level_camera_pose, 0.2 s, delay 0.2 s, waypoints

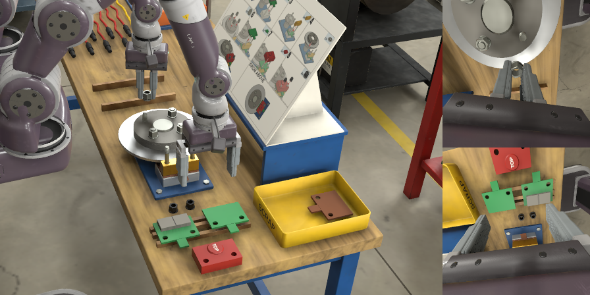R 23 909 1153, 0 100 0, -93 0 -36, 94. L -124 939 1492, 0 100 -1, -100 0 -1, 18. Base. Camera 1070, 3 59 81, 100 -6 0
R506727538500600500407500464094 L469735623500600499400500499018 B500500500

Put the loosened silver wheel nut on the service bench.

L469745636499600500429500571000 B501500500
